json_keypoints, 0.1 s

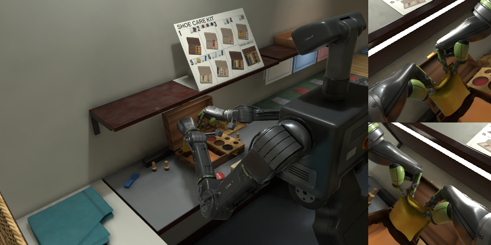R 642 -42 159, 61 29 -74, 67 32 67, 0, tips 15 34 125, 24 48 125, 7 49 126, -11 43 56, -22 42 51. L 640 34 156, 60 -29 -75, -68 31 -67, 0, tips 15 -35 126, 25 -48 125, 5 -49 126, -10 -43 56, -22 -42 51. Base. Camera -375 834 913, 69 -54 -48, -64 -77 -6
{"right": {"points": [569.0, -77.7, 247.7, 635.0, -45.5, 152.3, 648.4, -39.1, 165.7], "thumb": [15.3, 33.6, 125.1], "index": [24.0, 47.8, 124.9], "middle": [7.5, 49.0, 125.7], "ring": [-10.6, 43.4, 55.9], "little": [-22.2, 41.7, 50.9]}, "left": {"points": [568.4, 69.1, 245.8, 633.4, 37.4, 149.5, 647.1, 31.3, 162.8], "thumb": [14.8, -34.7, 125.6], "index": [24.6, -48.3, 125.0], "middle": [4.5, -49.2, 126.1], "ring": [-10.1, -43.4, 55.7], "little": [-21.9, -41.9, 50.6]}, "base": [0.0, 0.0, 0.000]}

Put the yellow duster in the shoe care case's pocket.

{"right": {"points": [571.7, -77.8, 234.9, 637.9, -45.7, 139.6, 651.3, -39.4, 153.1], "thumb": [15.6, 46.0, 121.2], "index": [21.9, 42.1, 122.7], "middle": [6.0, 42.7, 122.5], "ring": [-10.8, 43.7, 55.6], "little": [-21.6, 41.7, 51.6]}, "left": {"points": [570.8, 68.6, 233.1, 635.8, 37.1, 136.7, 649.8, 30.8, 150.4], "thumb": [17.0, -60.9, 115.7], "index": [20.8, -38.4, 120.8], "middle": [4.8, -38.0, 119.8], "ring": [-10.3, -43.6, 55.6], "little": [-21.5, -41.9, 50.6]}}
